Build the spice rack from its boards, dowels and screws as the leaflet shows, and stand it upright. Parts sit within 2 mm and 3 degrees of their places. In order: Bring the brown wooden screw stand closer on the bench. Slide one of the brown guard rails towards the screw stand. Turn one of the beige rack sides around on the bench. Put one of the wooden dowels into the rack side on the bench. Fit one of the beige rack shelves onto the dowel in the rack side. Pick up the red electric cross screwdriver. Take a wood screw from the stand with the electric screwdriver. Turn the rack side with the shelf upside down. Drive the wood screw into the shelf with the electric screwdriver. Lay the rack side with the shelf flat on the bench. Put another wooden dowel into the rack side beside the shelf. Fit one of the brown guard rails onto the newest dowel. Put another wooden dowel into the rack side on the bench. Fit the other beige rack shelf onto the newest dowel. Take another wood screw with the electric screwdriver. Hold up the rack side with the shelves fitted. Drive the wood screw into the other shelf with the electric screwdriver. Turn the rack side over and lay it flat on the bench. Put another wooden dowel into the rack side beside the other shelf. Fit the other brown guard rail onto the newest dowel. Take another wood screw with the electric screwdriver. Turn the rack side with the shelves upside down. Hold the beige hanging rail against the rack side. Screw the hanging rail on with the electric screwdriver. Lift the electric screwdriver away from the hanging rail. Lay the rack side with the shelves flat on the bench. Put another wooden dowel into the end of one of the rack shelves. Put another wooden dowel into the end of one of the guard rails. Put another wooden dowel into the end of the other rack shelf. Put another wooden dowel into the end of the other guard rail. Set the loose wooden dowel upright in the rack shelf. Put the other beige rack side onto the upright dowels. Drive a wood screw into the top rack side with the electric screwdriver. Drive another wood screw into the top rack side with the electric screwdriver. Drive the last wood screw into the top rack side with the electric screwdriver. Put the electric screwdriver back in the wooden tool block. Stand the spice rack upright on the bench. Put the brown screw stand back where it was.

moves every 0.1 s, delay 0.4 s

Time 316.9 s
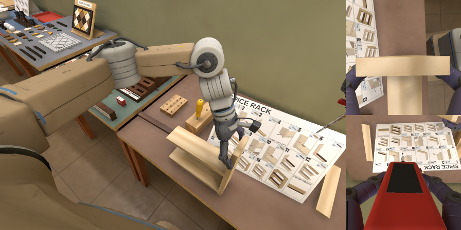C549 R591556307511597521420496560035t500474645i500525646e594494239 L551617312537588470438500421072t500545646i500456646e472555334

L529480475
L520486483
L513488488500500499500
L502492496499500497500
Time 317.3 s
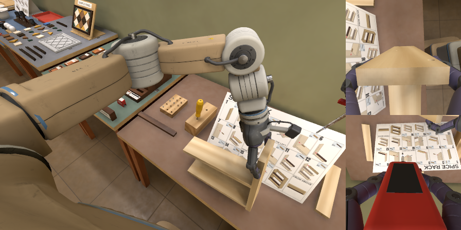C549 R591556307511597521420496560035t500474645i500525646e593494239 L566608300537588470438499422072t500545646i500456646e488548326

L494493502497500494500
L488494507494500492500
L486494509493500491500e471516521
L485494510492500490500e466516521
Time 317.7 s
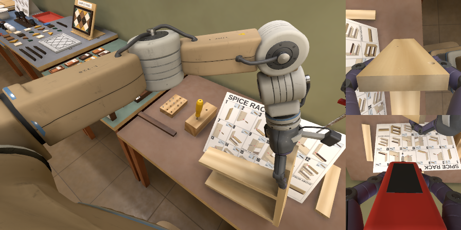C549 R591556307511597522420496560035t500474645i500525646e593494239 L573604295538587469438500422072t500545646i500456646e493545321

L484494510491500489500e465520519
L483494510491500488500
L482495511491500488500
L481494512491501489500
